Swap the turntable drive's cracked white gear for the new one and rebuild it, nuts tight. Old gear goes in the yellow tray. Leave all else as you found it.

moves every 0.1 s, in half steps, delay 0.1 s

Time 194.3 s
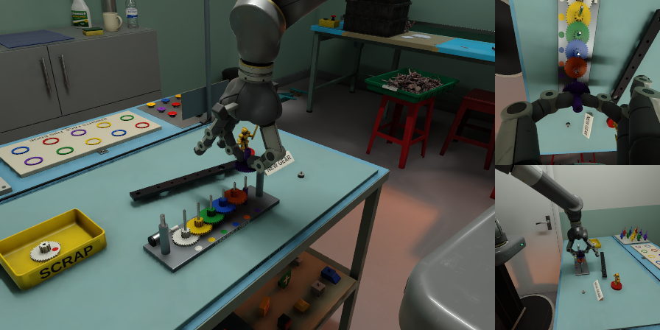C529 R500593422494600506426491567009t500482657i530602674m500514660r470594677e585471395

R501508498500500500500t500503499m500495498
Rt500502499i500509494m500497498r500505498
Ri500511493r500509495
Ri500512492r500511494
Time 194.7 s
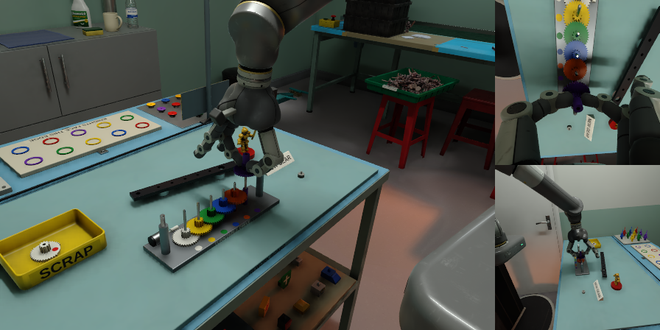C529 R500595422494600506426491567009t500482658i530603673m500515660r470596676e584472396

R502502501i500510493r500510495
R499506502m500495498r500506497
R499510502i500503498r500501500
R500512500i500501499r500497501
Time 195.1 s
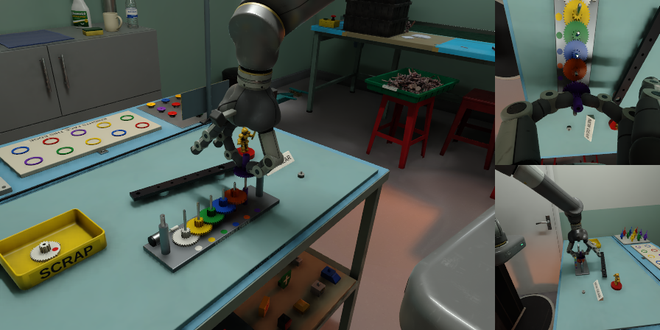C529 R500596422494600506426491567009t500482658i530613667m500515660r470607670e584472396

R501512498r500496502
R500512500i500499500
R500512500i500497502
R500514500i500495503
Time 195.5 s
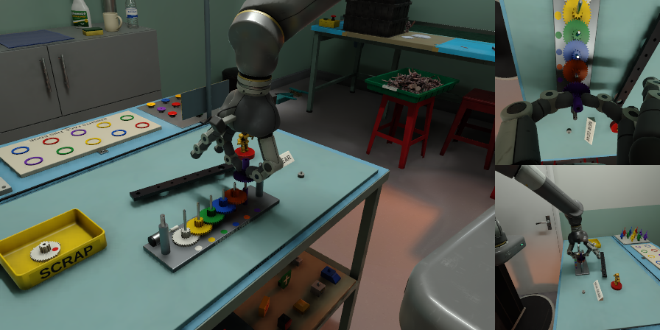C529 R500599422494600506426491567009t500482658i530612667m500515660r470604672e583473397

R500516500i500494503
R500520500
R500524500i500496502
R500524500
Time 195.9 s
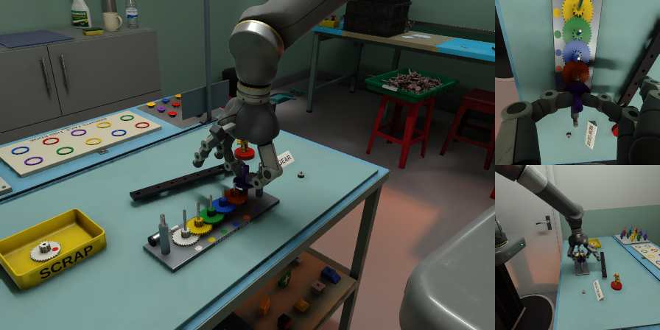C529 R500603422494600506426491567009t500482658i530606670m500514660r470603672e582475399

R500518500
hold
hold
Rt500503499i500498501m500494497r500499501
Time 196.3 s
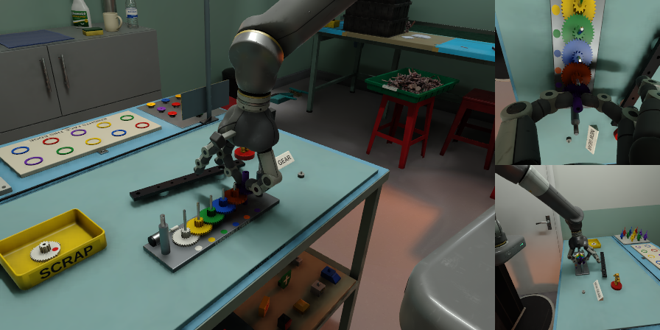C529 R500605422494600506426491567009t500482657i530604671m500514660r470603672e581476400

Rm500495498
Rt500502499m500496498
R500502500500498500500t500501500i500501500m500499500
R500500500500496500500t500499500m500501500r500501499
R500490500500498500500t500497500i500501499m500502500
R500480500500502500500t500496500m500503500
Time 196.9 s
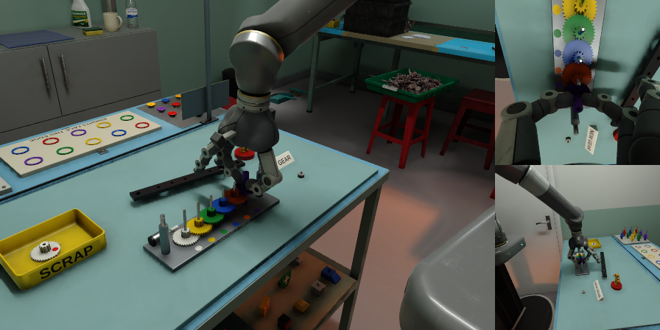C529 R500605422493600506425491566010t500481657i530604672m500515660r470603673e581476400

R500474500t500495500m500504500e511492493
R500476500t500497500i500504498m500505500r500504498
R502486501t500499500i500511494r500512492
Ri500513492r500514490
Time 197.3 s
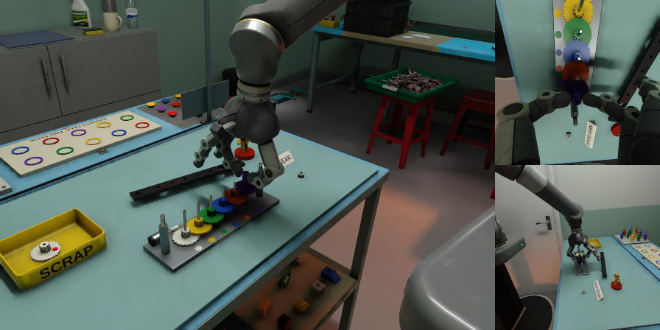C529 R500601422493600506426491567019t500477657i530604671m500519661r470604671e583474398

R498500499i500514490r500514490
Ri500510492
Rt500499501i500507494r500506496
Rt500491510m500509508r500503497
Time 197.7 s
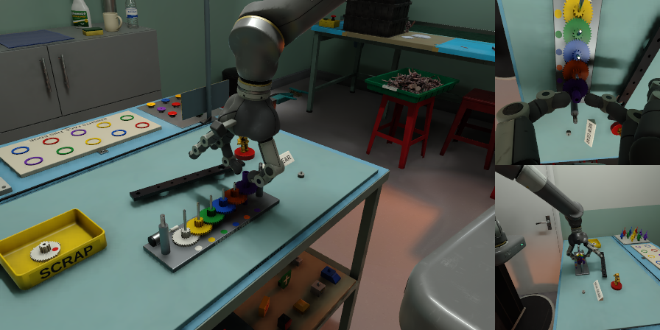C529 R500600422494600506426491567021t500477657i530620661m500521660r470621660e583474398

Rt500471519i500502498m500532518r500502498
Rt500447520m500551519
Rt500442510i500501499m500557509r500505496
Rm500539500r500505496
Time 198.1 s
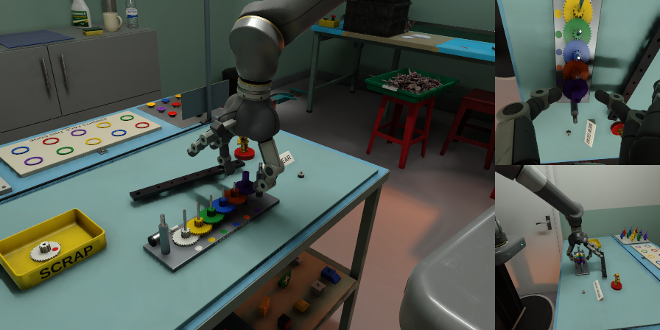C529 R500600422494600506426491567075t500452676i530624658m500551679r470620661e583474398

Rt500476495m500520496
Rr500501499
Rt500496498
R500498500t500503499m500495500
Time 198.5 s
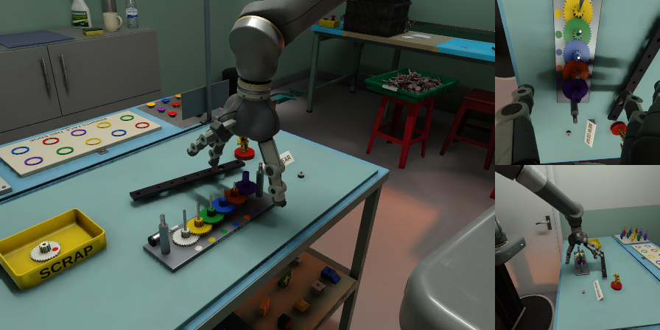C529 R500600422494600506426491567152t500409677i530624657m500590678r470624658e583474398

R500494500t500511500m500487500
R500488500500502500500t500511500m500488500
R499482502t500510500m500489500
R498476503t500508500m500489500
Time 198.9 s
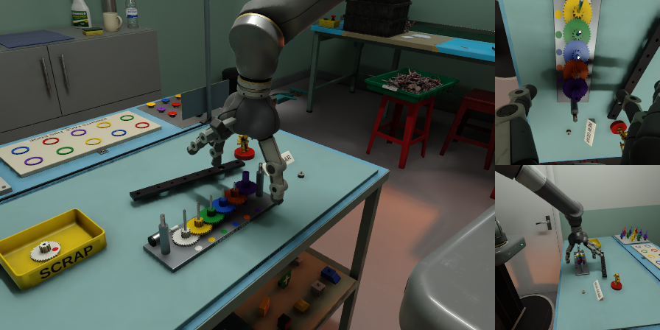C529 R500599422494600506426491567138t500418676i530624657m500579678r470623658e583473398

R495466504t500507500m500488500
R491458506500502500500t500506499m500489500
R483460513498504499500t500507499m500489500
R474468519498508499500t500507499m500488500
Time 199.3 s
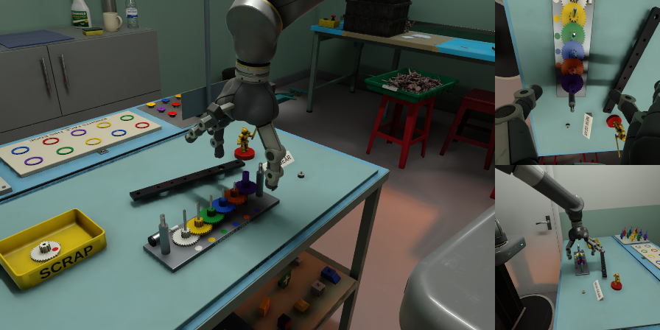C529 R499592423493600506427491568116t500426677i530624657m500565678r470623658e584471395

R463476526498510499500t500508500m500488500
R456482529499510497500t500509500m500488500e467522519
R448496534499512497500t500509500m500488500
R445508539498514499500t500510500m500488500
